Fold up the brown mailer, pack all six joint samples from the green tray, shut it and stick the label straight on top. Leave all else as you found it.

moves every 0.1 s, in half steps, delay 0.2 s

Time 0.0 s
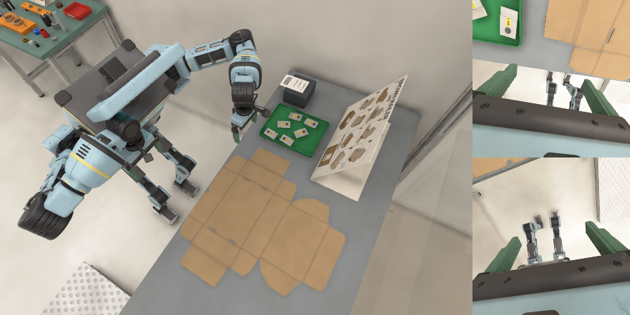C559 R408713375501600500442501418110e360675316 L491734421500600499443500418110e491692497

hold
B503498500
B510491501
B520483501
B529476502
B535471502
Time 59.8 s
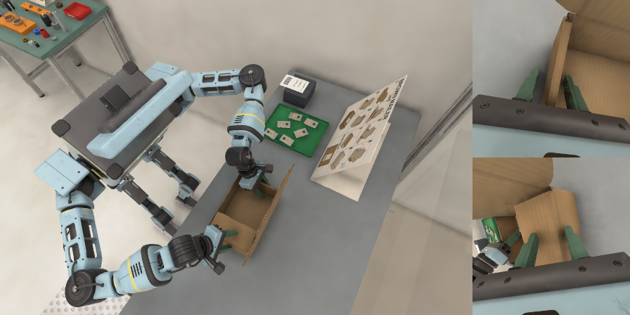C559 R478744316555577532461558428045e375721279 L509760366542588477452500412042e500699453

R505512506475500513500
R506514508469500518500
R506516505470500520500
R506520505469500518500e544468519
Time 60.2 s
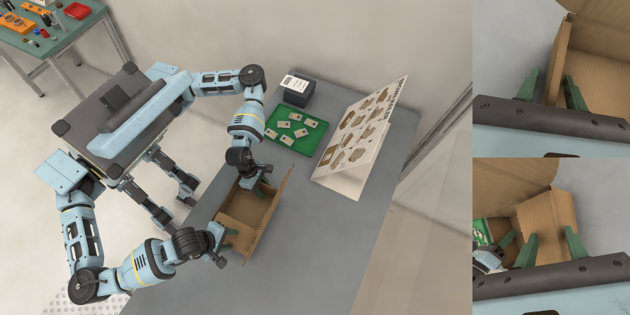C559 R478745317550584522458546422044e378719279 L509760366542588477452500412042e500699453

R506524505469500518500e540470520
R505528504470500517500
R504530502472498516500
R498534494474500512500
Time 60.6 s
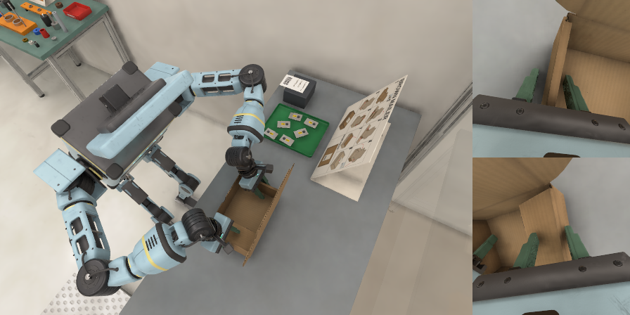C559 R478747318539592501453521414045e387712283 L509760366542588477452500412042e500699453

R494538485478500504500
R489540476481500494500
R490542473485502486471
R501536482488502484500
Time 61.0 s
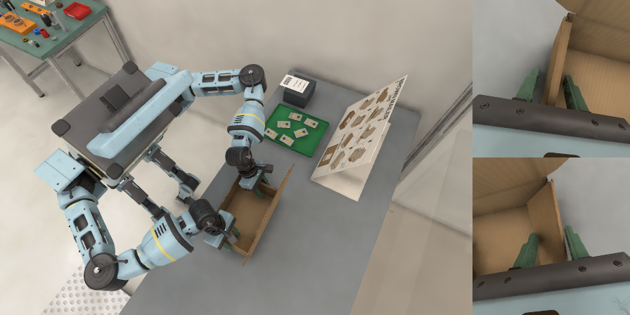C559 R477754316534593484452502412045e392711286 L509760366542588477452500412042e500699453

R514528489489500486500
R513518490494500492500
R506510491
R504510492500502500491
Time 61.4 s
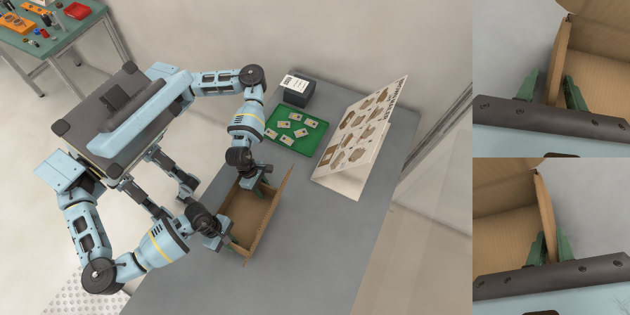C559 R478759314544587477452501412018e389715284 L509760366542588477452500412042e500699453

R505510494500502500491
R505508496500500500493
R505508496500498500493
R505508496499498498493
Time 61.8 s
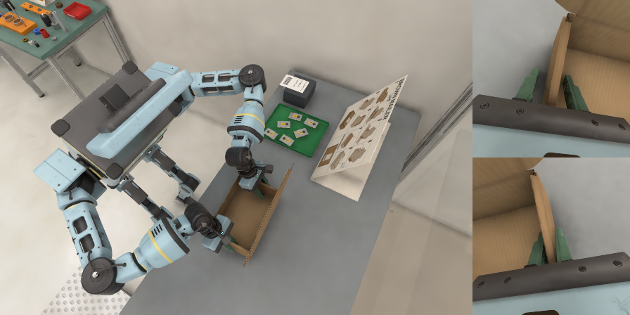C559 R478759313544587476451500413013e389715284 L508760366542588477452500412042e500699452

hold
R506508498502500499494
R506508498502500499495
R507508500500500497495
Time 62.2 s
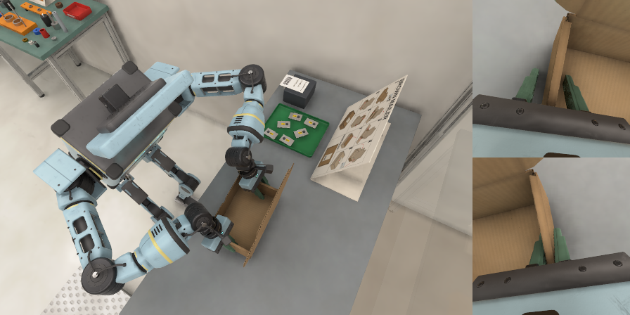C559 R478759313544587476452499412010e389715284 L508760366542588477452500412042e500699452

R507506500e499496498
R507502500
R507500500
hold
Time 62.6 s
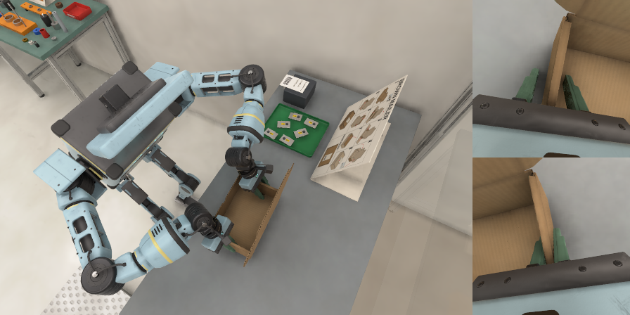C559 R478759313543587475452499412009e389714284 L508760366542588477452500412042e500699452

hold
hold
R503508500502500499506
R502518499500500500500
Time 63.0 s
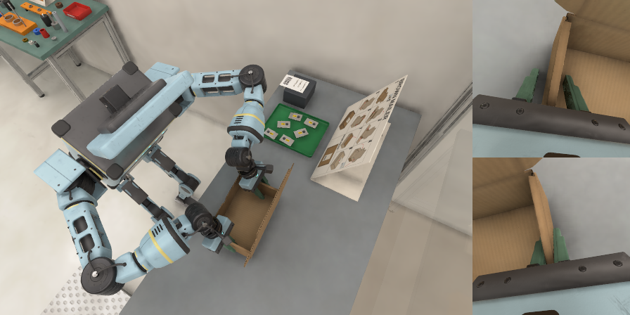C559 R478759313543587475452499412009e389714284 L508760366542588477452500412042e500699452

R502528499497500500500
R499536498497500502500
R499536498497500502500
hold
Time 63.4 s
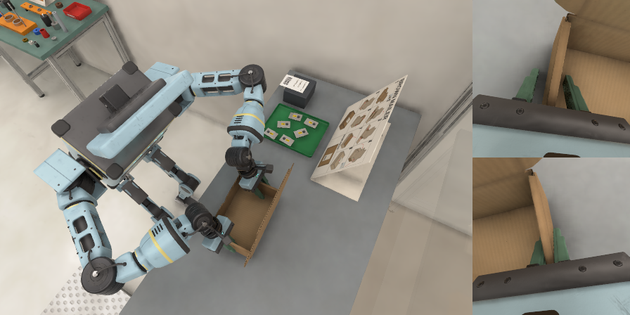C559 R478759313543586474452498412009e389714284 L509760366542588477452500412042e500699452

hold
hold
hold
hold
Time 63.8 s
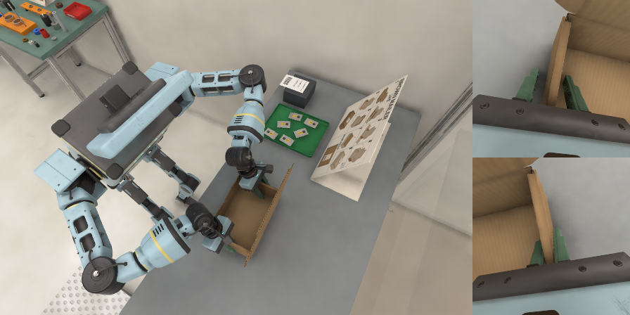C559 R478760313542587475452498412009e389714285 L509760366542588477452500412042e500699452

hold
hold
hold
hold
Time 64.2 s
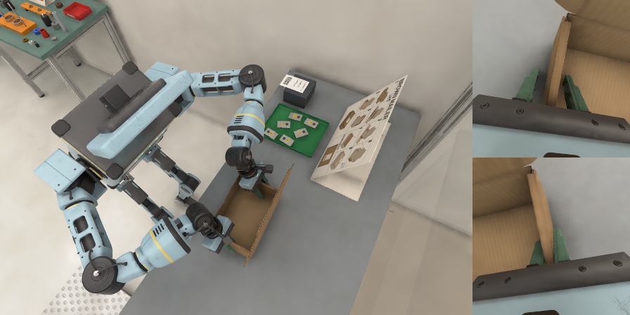C559 R478760313542587474452497412009e389714285 L509760366542588477452500412042e500699452

hold
R500530497497500500533
hold
hold
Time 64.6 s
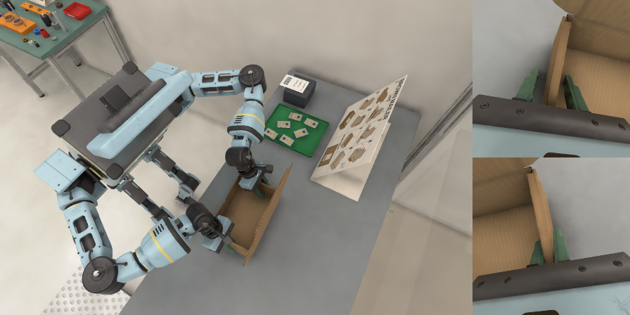C559 R478760313542587475452497412009e389714285 L509760366542588477452500412042e500699452

hold
hold
hold
R501526494493500498500
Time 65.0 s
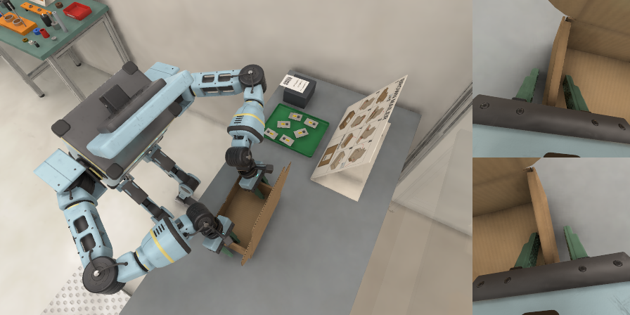C559 R478761313541588475452497412042e390714285 L509760366542588477452500412042e500699452

R498528491487500502500
R497528490480500507500
R496530488479500508500
R497530490481500504500
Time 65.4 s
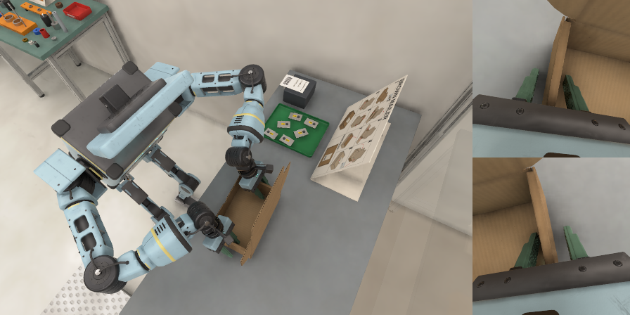C559 R477761312539588471452492412042e390714285 L509760366542588477452500412042e500699452

hold
R502528496
hold
R504526499499500496500
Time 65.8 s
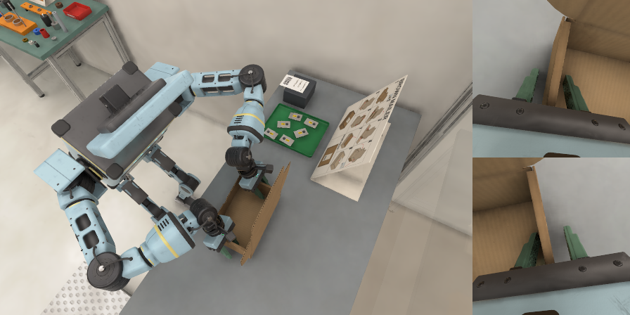C559 R476761311535587464453483413042e393712287 L509760366542588477452500412042e500699452

R505524504506500491500
R506518505510500487500
R508514507515500486500
R506512505513500488500e483510490
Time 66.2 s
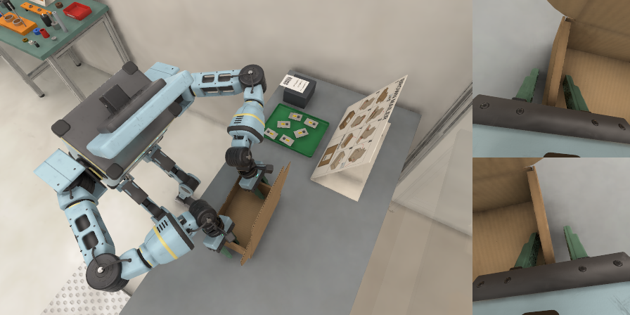C559 R477761312537587468453488413042e392713286 L508760366542588477452500412042e500699452

hold
hold
hold
R502504499498502497482 L504506502500500497482
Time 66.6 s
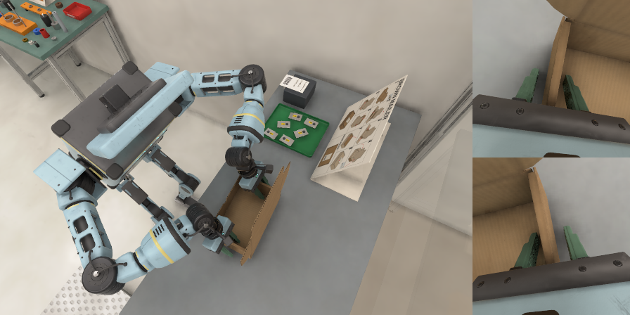C559 R478761313541588476453498412042e389714285 L509760366542588477452500412042e500699453

R502490499499500498500 L503490500502500499500
R498456501504500505500 L497452502504498505500
R494420505510500510500 L490414507506498515527
R489406506512498513500 L491402514509496518500e490450507
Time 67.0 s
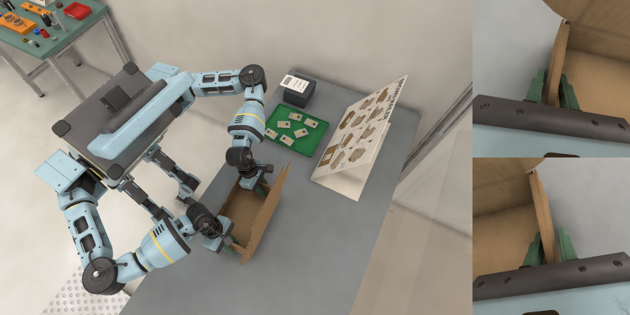C559 R477759313541588476453498412024e389714285 L509758366542588478452501412024e500698453

R486414498510494513540 L497418522510492520500e490456507
R482440479505484506540 L515454541509482518500
R476468461500476497536 L534488562506472515500
R473482450497472490500 L546508573503470510500
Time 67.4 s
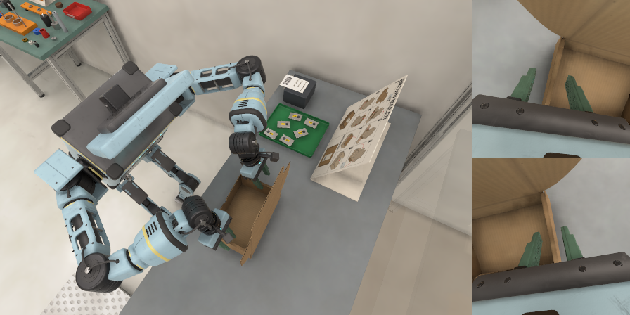C559 R475740313533593484456500410041e390705285 L507739370530594485456500410051e499689454

R471486447496470488500e432504468 L550514577502470506500
R471486447495470486500e429504471 L555520584502472503500e499512563
R471488451496472488500 L560522588501474502500e496512565
R482494469497482492500 L563524588500474500500e493514568
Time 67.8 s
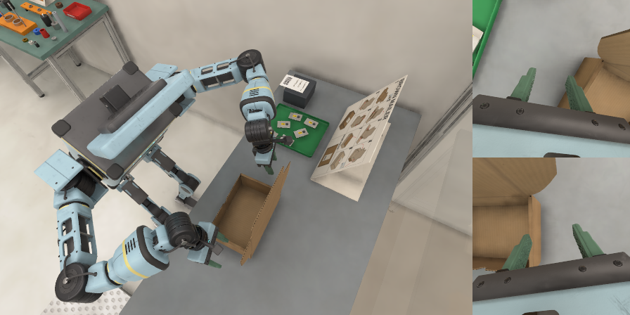C559 R469736302542590490476501403070e378705279 L517741386525597494477499403051e499691465

L561524589502472499500
L562524591502472499500
L562524591500472500500
L561524589500474500500
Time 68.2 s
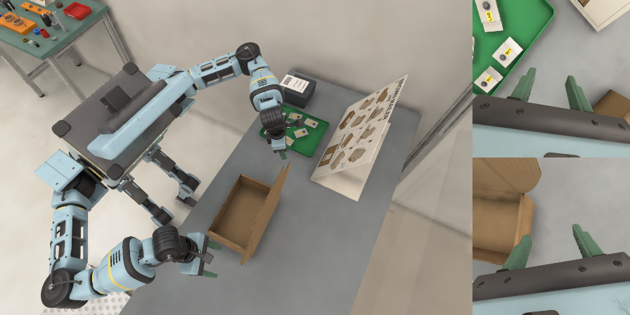C559 R466735297547588494487500401070e369706276 L529745403526597498495500400051e498694479

L560522588502474499500e488514541
L560522588502472499500e487510537
L558520581500474500500e488508531
L537514553500484500500e493510520
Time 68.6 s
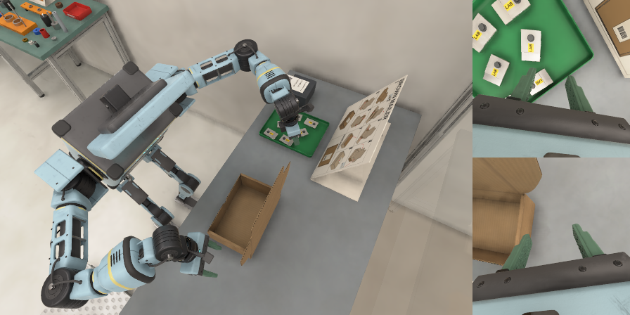C559 R466735297547588493486500401070e369706276 L544751425525597505517500402051e495699490

L513504518e498506507
hold
hold
R500498500
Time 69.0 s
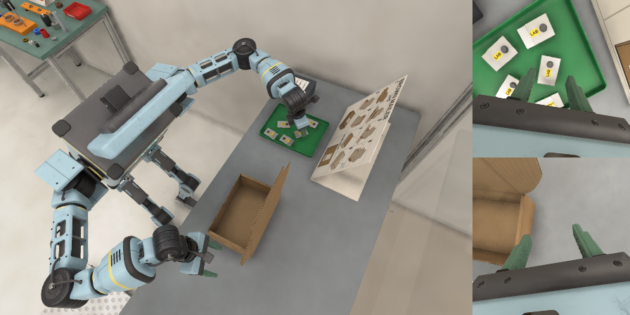C559 R466735297547588493486500401070e369706276 L550753434525597507527500404051e494700494

hold
L498500501
hold
L498498501
hold
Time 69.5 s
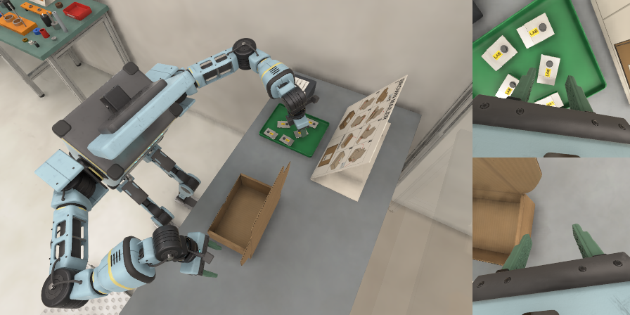C559 R466735297547588493486500401070e369706276 L550753434525597507527500404051e494700494

hold
hold
L504530505500498500500
L508556507500496500500
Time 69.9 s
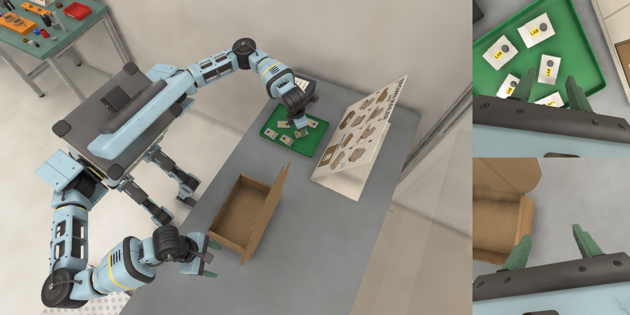C559 R466735297547588493486500401070e369706276 L550753434525597507527500404051e494700494

L506546505
L503518500
hold
hold
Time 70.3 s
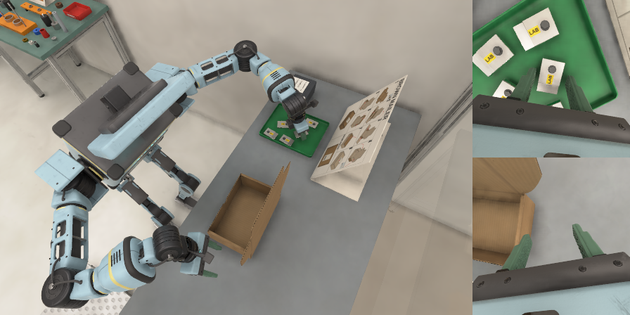C559 R466735297547588493486500401070e369706276 L551761435525597507529500404051e494703494

L500500500500500500460
L500500500500500500460
L500500500500500500460
L500500500500500500464
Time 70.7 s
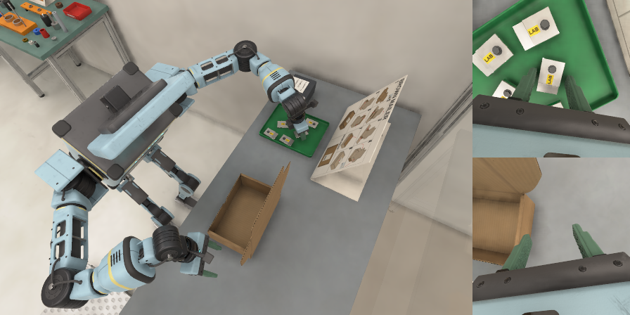C559 R466735297547588493486500401070e369706276 L551761435525597507529500404042e494703494

hold
hold
L495460494500502500500
L485426484500506500500e498472497
L465430459500514500500e500468490
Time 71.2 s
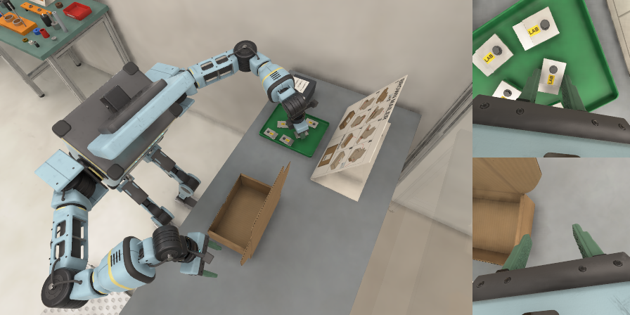C559 R466735297547588493486500401070e369706276 L551761435525597508529500404036e494703494

L448460437500520500500e506478478
L438476424500524500500e510486470
L435478419500526500500e511484464
L431478417500526500500e512484459
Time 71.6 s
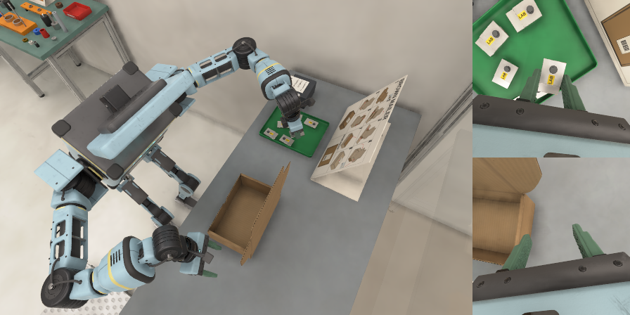C559 R466735297547588493486500401070e369706276 L542748425526596504517500402036e494698492

L429480418501526502500e511482457
L432482418500528503500e510480450
L432478416498528501500e509480446
L431478417500526500500e508478440
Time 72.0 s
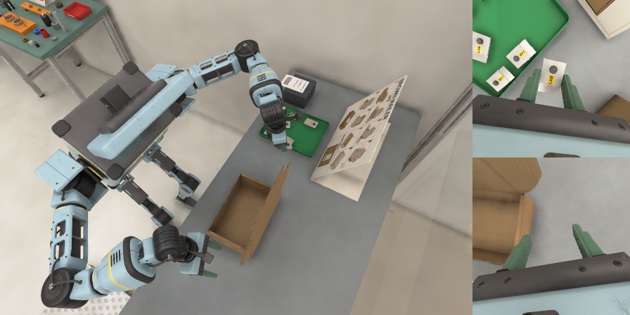C559 R466735297547588493486500401070e369706276 L528743407526597500498500400036e497695483

L431480417500526500500
L432482418500528500500
L430486420500530500500
L430488420498530501500e497484432
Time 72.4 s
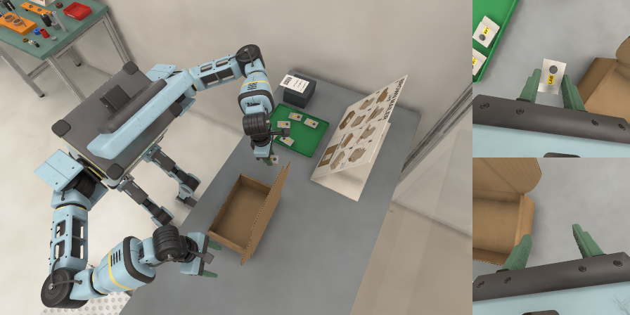C559 R466735297547588493486500401070e369706276 L513739389526597494477500403036e498690470

L430492420498532501500e493482430
L432500426500534500500
L437510432500532500500
L451534447498526501500
